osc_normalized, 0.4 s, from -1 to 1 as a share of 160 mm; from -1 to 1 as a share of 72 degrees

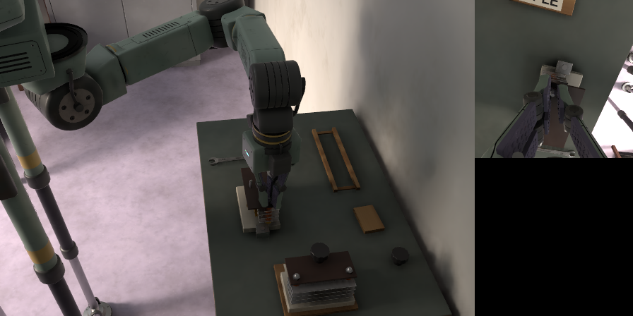R 526 -267 865, 0 0 -100, -100 2 0, 7. Base. Camera 260 -808 1528, 26 68 -69, 93 -36 -1

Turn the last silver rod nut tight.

[-0.002, -0.006, 0.006, 0.000, 0.000, 0.332, 0.73, 0.000, 0.000, 0.000]
